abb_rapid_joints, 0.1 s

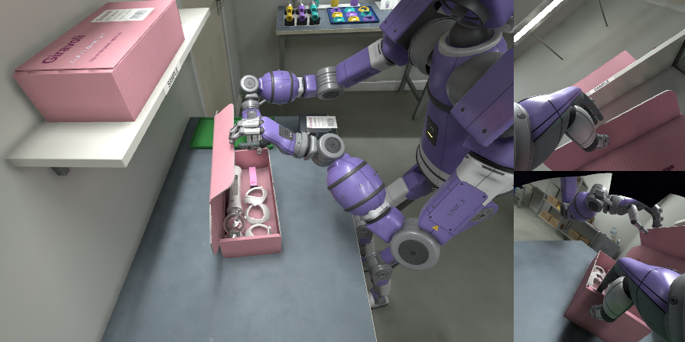R joints 56 29 -17 68 91 -91 -82, 505 -174 890, 0 34 -94, 0 94 34, 14, tips 15 26 124, 15 67 126, 6 43 71, -10 40 65. L joints 42 17 -44 118 -55 -47 70, 557 13 1099, 92 -14 -36, -37 -1 -93, 29, tips 15 -25 124, 21 -70 125, 4 -69 126, -13 -69 122. Torso joints 469. Base. Camera 523 555 1552, 0 -69 -73, -100 7 -6
T_ROB_R: MoveAbsJ [55.6,29.4,-16.8,68.4,90.7,-91.4,-82.1], vmax, fine, tool0;
T_ROB_R: g_MoveTo 13.9;
T_ROB_R: Set_thumb [14.8,26.4,124.5];
T_ROB_R: Set_index [15.4,67.4,125.7];
T_ROB_R: Set_middle [6.4,43.2,71.3];
T_ROB_R: Set_ring [-9.8,40.1,64.9];
T_ROB_L: MoveAbsJ [42.1,17.5,-44.4,117.7,-55.0,-46.9,70.0], vmax, fine, tool0;
T_ROB_L: g_MoveTo 29.1;
T_ROB_L: Set_thumb [14.9,-25.5,124.4];
T_ROB_L: Set_index [20.6,-69.6,125.3];
T_ROB_L: Set_middle [4.0,-69.5,125.6];
T_ROB_L: Set_ring [-12.6,-69.4,121.7];
Set_torso [469.3];
Set_base [0.0,0.0,0.0];

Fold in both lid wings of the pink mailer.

T_ROB_R: MoveAbsJ [56.1,30.8,-15.8,70.4,91.6,-92.6,-79.4], vmax, fine, tool0;
T_ROB_R: g_MoveTo 18.0;
T_ROB_R: Set_thumb [14.8,22.9,124.4];
T_ROB_R: Set_index [15.1,69.5,125.0];
T_ROB_R: Set_middle [6.4,43.3,73.2];
T_ROB_R: Set_ring [-9.8,40.3,65.2];
T_ROB_L: MoveAbsJ [42.1,18.9,-44.4,125.0,-45.8,-53.6,61.6], vmax, fine, tool0;
T_ROB_L: g_MoveTo 38.4;
T_ROB_L: Set_thumb [14.8,-20.3,124.4];
T_ROB_L: Set_index [20.7,-73.4,125.3];
T_ROB_L: Set_middle [4.0,-73.2,125.5];
T_ROB_L: Set_ring [-12.6,-74.2,121.7];
